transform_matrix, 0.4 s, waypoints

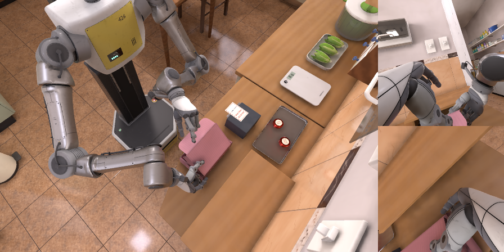R 724 -141 80, 8 91 -40, 56 -38 -74, 42, tips 12 11 134, 16 91 135, 7 47 80, -11 43 71. L 605 -108 202, 59 -47 -66, -74 1 -67, 46, tips 12 -8 134, 16 -94 135, 7 -47 80, -11 -44 71. Base. Camera 806 -311 896, -29 31 -90, 74 67 -1
right matrix: 0.825 0.559 0.083 0.724 0.164 -0.378 0.911 -0.141 0.541 -0.738 -0.404 0.080; gripper: 0.042; thumb: 0.012 0.011 0.134; index: 0.016 0.091 0.135; middle: 0.007 0.047 0.080; ring: -0.011 0.043 0.071
left matrix: -0.319 -0.745 0.586 0.605 -0.882 0.007 -0.471 -0.108 0.347 -0.667 -0.659 0.202; gripper: 0.046; thumb: 0.012 -0.008 0.134; index: 0.016 -0.094 0.135; middle: 0.007 -0.047 0.080; ring: -0.011 -0.044 0.071
base: 0.000 0.000 0.000

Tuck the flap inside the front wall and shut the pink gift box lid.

right matrix: 0.813 0.580 0.051 0.723 0.201 -0.363 0.910 -0.140 0.546 -0.730 -0.412 0.079; gripper: 0.039; thumb: 0.013 0.013 0.134; index: 0.016 0.092 0.135; ring: -0.011 0.043 0.070
left matrix: -0.300 -0.738 0.605 0.619 -0.888 -0.015 -0.459 -0.116 0.348 -0.675 -0.651 0.185; ring: -0.011 -0.043 0.071
